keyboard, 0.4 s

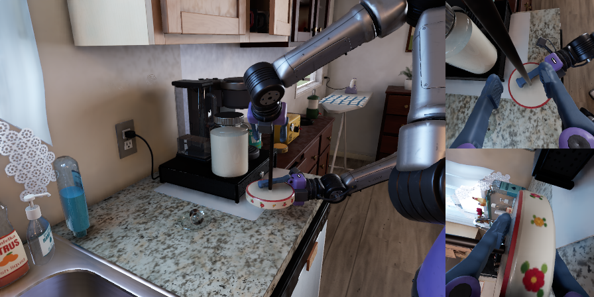R 112 418 793, -100 0 -4, 0 100 0, 26. L 120 231 754, 19 71 68, 96 0 -27, 52. Camera 496, -1 34 94, 100 2 0

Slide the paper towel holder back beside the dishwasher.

R> x26 L> d6 w16
